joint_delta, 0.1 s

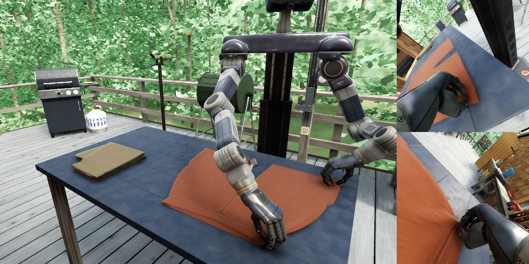R joints -1 67 -59 14 91 -52 -76, 685 -31 816, 12 -2 -99, 34 94 3, 5, tips 17 44 118, 21 61 122, 4 67 123, -12 69 122, -28 71 109. L joints 77 30 -77 93 68 -108 -98, 333 224 814, -1 -3 -100, 34 94 -4, 11, tips 16 -40 120, 21 -64 124, 4 -68 124, -12 -68 122, -28 -70 110. Torso joints 597. Base. Camera 1223 -59 1302, -91 -26 -33, -27 96 -2

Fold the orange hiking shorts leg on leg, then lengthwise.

R507496500509498500501495t501511496i500491497m500493499r500495500l500495500 L502496497503497501501489t502482492i499513496m500508498r500504500l500504500 B500500500
